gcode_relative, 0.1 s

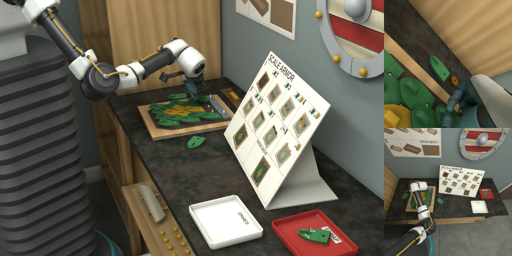R 481 -353 33, 26 -5 -96, 49 87 9, 0, tips 18 36 106, 19 55 108, 7 45 66, -10 42 59, -22 41 54. Base. Camera -675 -1574 748, 61 66 -44, 72 -69 -4

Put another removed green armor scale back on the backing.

M100 (thumb) 0.6 1.9 -0.6
M100 (index) -0.6 -1.8 -0.5
M100 (middle) 0.0 0.0 -1.1
M100 (ring) 0.2 0.7 -1.0
